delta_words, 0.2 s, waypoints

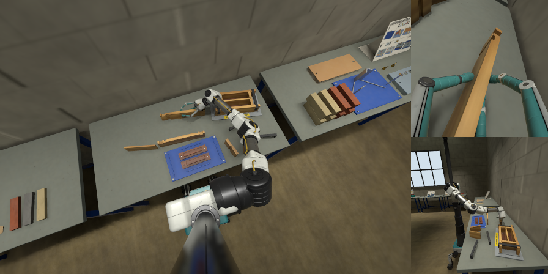R -178 1111 624, -83 55 -12, -14 0 99, 18, tips 0 -17 201, 10 11 202, -10 10 202. Base. Camera 1154, 0 93 36, 100 0 0

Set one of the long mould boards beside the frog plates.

R right 1 up 5 near 2 close 15t500517494i501491500m501490498
